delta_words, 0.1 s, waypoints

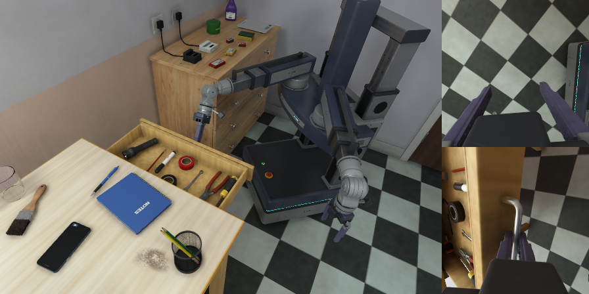R -77 846 916, -22 78 -58, 39 62 68, 10. L 441 898 532, 0 100 0, -24 0 97, 80. Camera 1523, 3 69 73, 100 -4 0

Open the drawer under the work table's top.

R right 2 away 3 tipaway 0 open 22 L down 1
